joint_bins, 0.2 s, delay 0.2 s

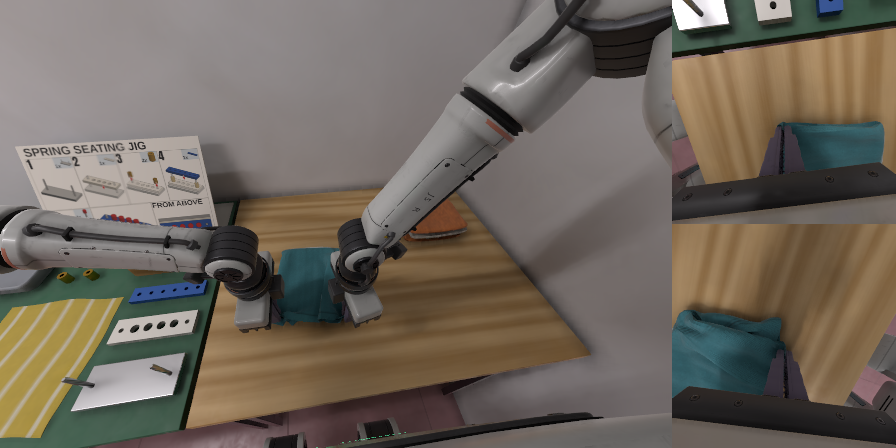R joints 123 -2 -146 116 -72 28 168, 352 -63 776, 3 2 -100, -97 -22 -4, 3. L joints 91 32 -111 119 76 -71 1, 369 103 778, 8 -2 -100, 100 1 8, 4. Torso joints 312. Base. Head -7 46. Camera 149 -10 1282, 69 -8 -72, -12 -99 0

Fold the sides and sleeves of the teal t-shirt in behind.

127 130 131 130 133 132 124 7 127 129 130 130 135 127 127 10 128 128 128 128 128 128
